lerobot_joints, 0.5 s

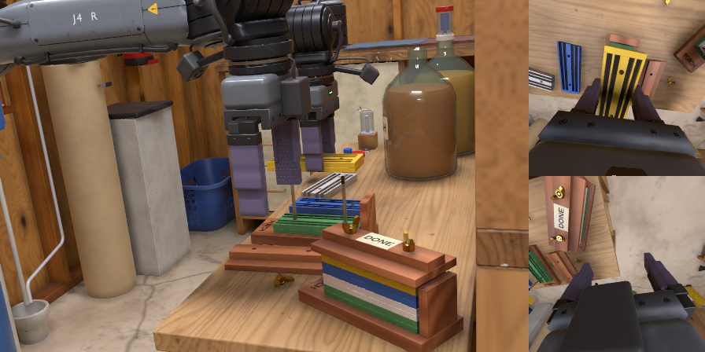R joints -26 15 -11 126 51 -101 -34, 262 -291 926, 0 0 -100, 0 -100 0, 94. L joints -18 9 -29 111 -61 -92 -90, 208 61 864, 1 0 -100, -3 -100 0, 55. Torso joints 662. Base. Camera 495 -854 1111, -38 89 -27, 93 36 -10
{"right_j1.pos": -25.6, "right_j2.pos": 15.3, "right_j3.pos": -10.8, "right_j4.pos": 125.5, "right_j5.pos": 51.1, "right_j6.pos": -101.4, "right_j7.pos": -34.0, "right_grip.pos": 100, "left_j1.pos": -17.7, "left_j2.pos": 8.7, "left_j3.pos": -29.2, "left_j4.pos": 110.8, "left_j5.pos": -60.9, "left_j6.pos": -91.9, "left_j7.pos": -90.4, "left_grip.pos": 59, "t1.pos": 661.9, "forward.pos": 0.0, "left.pos": 0.0, "turn_left.pos": 0.0}

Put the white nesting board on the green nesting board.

{"right_j1.pos": -25.6, "right_j2.pos": 15.3, "right_j3.pos": -10.9, "right_j4.pos": 125.5, "right_j5.pos": 51.0, "right_j6.pos": -101.4, "right_j7.pos": -33.9, "right_grip.pos": 100, "left_j1.pos": -22.1, "left_j2.pos": 3.9, "left_j3.pos": -17.4, "left_j4.pos": 114.3, "left_j5.pos": -63.7, "left_j6.pos": -93.6, "left_j7.pos": -101.0, "left_grip.pos": 48, "t1.pos": 661.9, "forward.pos": -0.1, "left.pos": 0.0, "turn_left.pos": 0.0}
